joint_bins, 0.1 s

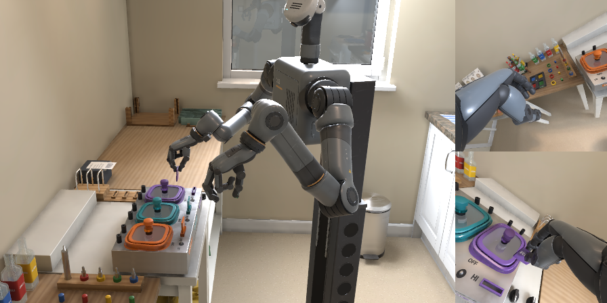R joints -4 54 -37 132 -4 -71 78, 467 -223 1036, 14 4 -99, 95 -28 12, 0, tips 16 38 123, 24 54 125, 6 54 124, -14 42 56. L joints 6 37 29 130 46 -107 7, 455 436 1240, 0 -1 -100, -100 -1 0, 36, tips 17 -20 124, 26 -73 124, 6 -73 124, -13 -40 67. Torso joints 843. Base. Camera 734 1464 1767, -25 -90 -36, -96 26 1

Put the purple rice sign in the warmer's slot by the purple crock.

124 124 119 130 115 125 132 0 128 128 128 128 128 128 128 128 128 128 128 128 128 128 128 128 128 129 128 97 128 128 128 128 128 128 128 128 128 128 128 128 129 128 128 128
